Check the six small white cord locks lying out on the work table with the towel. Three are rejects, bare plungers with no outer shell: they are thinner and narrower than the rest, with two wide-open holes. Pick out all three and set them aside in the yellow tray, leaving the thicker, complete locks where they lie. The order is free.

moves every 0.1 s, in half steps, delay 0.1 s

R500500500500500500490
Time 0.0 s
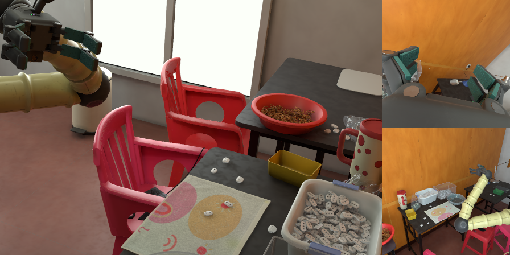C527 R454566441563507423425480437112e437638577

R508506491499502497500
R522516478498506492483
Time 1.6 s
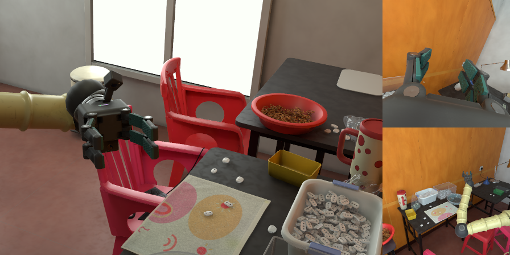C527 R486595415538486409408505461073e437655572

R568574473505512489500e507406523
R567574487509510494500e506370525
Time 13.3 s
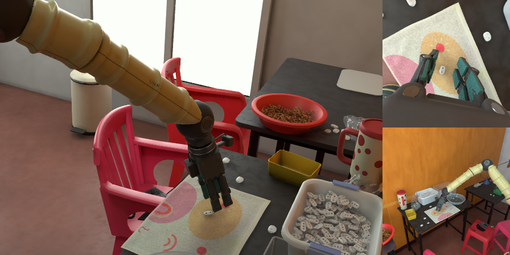C527 R528674507531594512537500407045e426551448

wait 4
R500498504
hold
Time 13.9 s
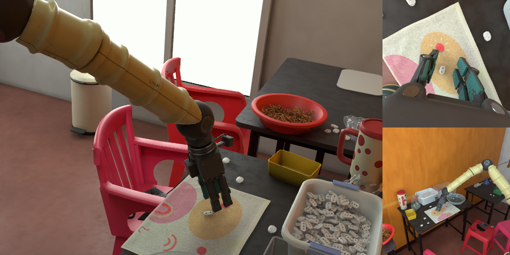C527 R528674507531594512537500407045e426551448

R499498502
hold
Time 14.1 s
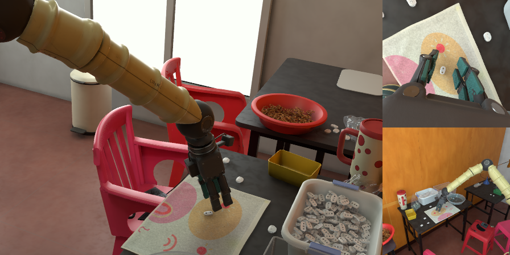C527 R528674508531594512537500407045e426551448

R500500500500500500477
R499508502
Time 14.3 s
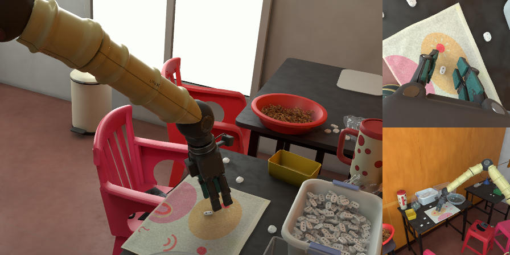C527 R528674507531594512537500407045e427551448

R498518503500498500500
R499524502
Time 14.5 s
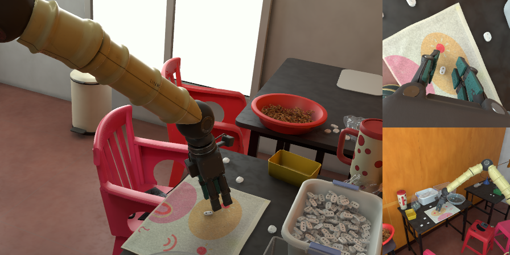C527 R528675508531594512537500407022e427551449

R499526502
R499520502
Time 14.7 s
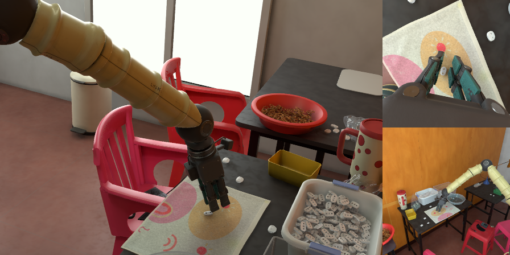C527 R528679508531594513538500408022e429553449

R499512502
R500506500
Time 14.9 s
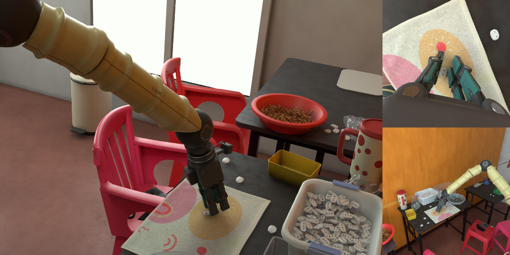C527 R528680508531594513538500408022e429553450

R498504499
hold
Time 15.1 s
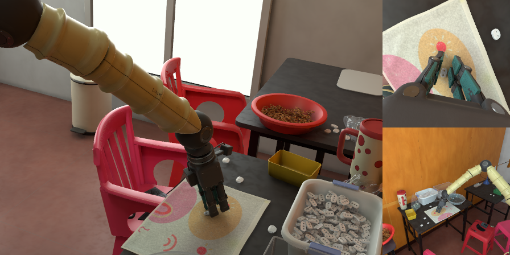C527 R528681508531594513538500408022e429553450

R499500502
R499500502500500500490
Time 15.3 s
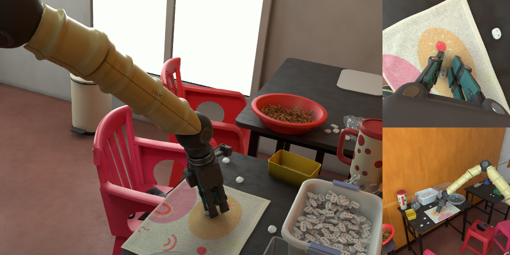C527 R528681508531594513538500408022e429553450

R499500502500500500490
R499498502500500500490
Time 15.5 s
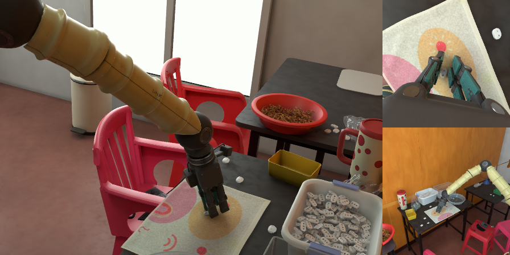C527 R528681508531594513538500408014e429553450

R500498500500500500494
hold
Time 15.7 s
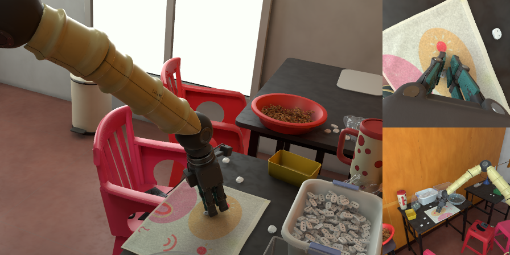C527 R528681508531594513538500408014e429553450

hold
R499500502
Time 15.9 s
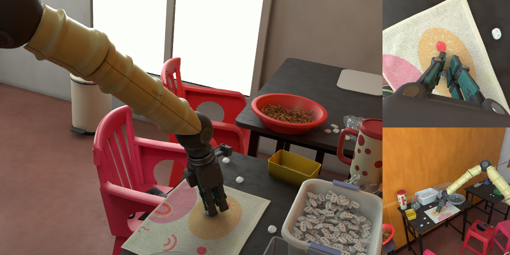C527 R528681508531594513538500408013e429553450

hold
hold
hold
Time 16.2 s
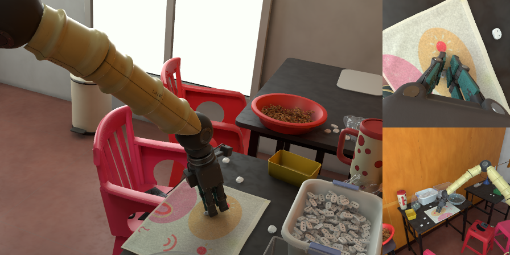C527 R528681508531594513538500408013e429553450

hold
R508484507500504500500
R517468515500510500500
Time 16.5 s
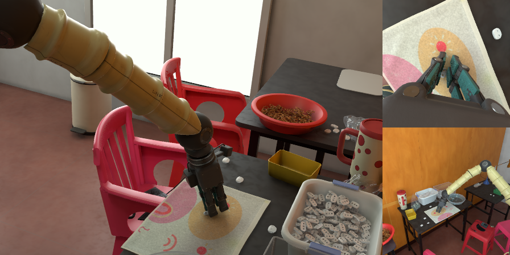C527 R528680508531594513537500407013e429553450

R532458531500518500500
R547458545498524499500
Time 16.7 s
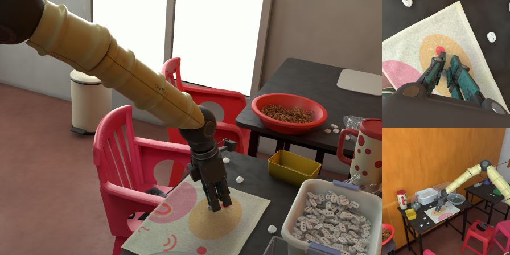C527 R532676511532594511531501405014e430551454

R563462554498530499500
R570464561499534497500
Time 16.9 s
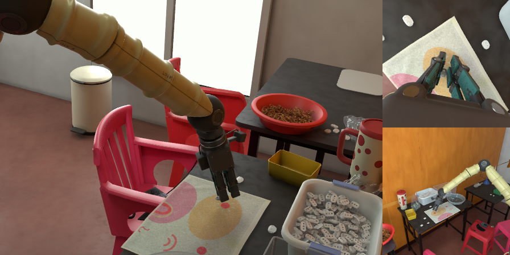C527 R538672517532594507521500402014e433550464

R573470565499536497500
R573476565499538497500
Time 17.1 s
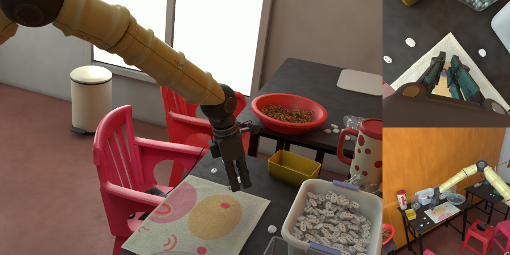C527 R546668523533594502507500400014e437550475

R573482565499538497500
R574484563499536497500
